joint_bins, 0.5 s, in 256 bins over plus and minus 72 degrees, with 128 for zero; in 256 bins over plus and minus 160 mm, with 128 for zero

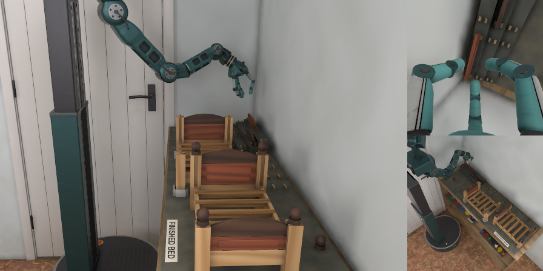R joints -21 37 79 -32 -65 -140, 673 149 232, 34 -1 -94, -89 30 -33, 39, tips 0 -28 153, 24 14 152, -24 14 153. Torso joints 810. Base. Camera 282 -1634 580, 10 95 -30, 99 -10 2

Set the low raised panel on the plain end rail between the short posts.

125 148 83 134 155 117 66 128 128 128 128 128 128 128 128 128 128 128 128 128
